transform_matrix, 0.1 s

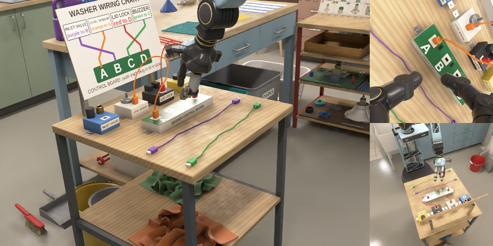R 800 88 150, 52 -9 -85, 62 -64 45, 28, tips 0 -26 175, 30 125 156, 0 25 178, -30 124 158. Base. Camera 40 1140 619, 53 -74 -41, -82 -57 -5
matrix: 0.589 0.623 0.515 0.800 0.761 -0.641 -0.094 0.088 0.272 0.448 -0.852 0.150; gripper: 0.028; thumb: 0.000 -0.026 0.175; index: 0.030 0.125 0.156; middle: 0.000 0.025 0.178; ring: -0.030 0.124 0.158
base: 0.000 0.000 0.000

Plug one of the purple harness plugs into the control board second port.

matrix: 0.459 0.790 0.408 0.801 0.854 -0.518 0.043 0.129 0.245 0.328 -0.912 0.145; thumb: 0.000 -0.026 0.176; ring: -0.030 0.125 0.157
